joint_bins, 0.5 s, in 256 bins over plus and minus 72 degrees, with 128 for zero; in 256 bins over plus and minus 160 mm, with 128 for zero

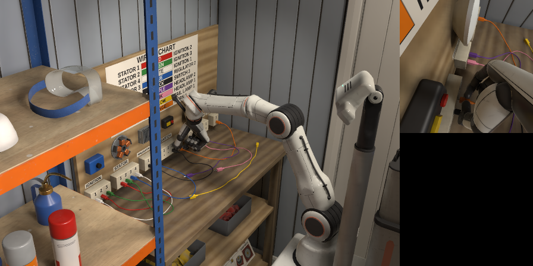R joints 9 25 78 -36 71 86, 757 -133 49, 41 32 -85, -12 -91 -40, 0, tips 24 52 154, 27 79 157, 9 64 89, -14 61 79, -31 59 72. Torso joints 277. Base. Camera -291 1284 1011, 50 -74 -45, -83 -56 1

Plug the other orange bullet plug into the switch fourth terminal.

128 131 124 128 130 127 0 126 128 128 128 128 128 128 128 128 128 128 128 128 128 128 128 128 128 128
